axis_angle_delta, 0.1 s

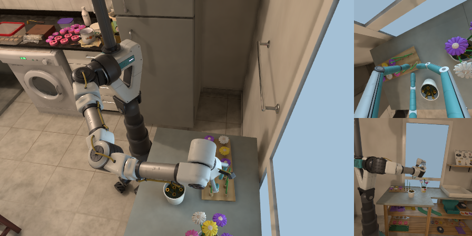R 679 -127 244, 4 31 -95, -34 -89 -31, 22, tips 0 -17 200, 15 9 200, -15 9 200. Base. Camera 907 -568 1127, -47 50 -73, 76 65 -5

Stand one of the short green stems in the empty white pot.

position: -0.2 4.4 -2.4; rotation: -0.89 0.10 0.45 10.9; gripper: 2.2; thumb: 0.0 0.0 0.0; index: 0.0 0.1 0.0; middle: 0.0 0.1 0.0
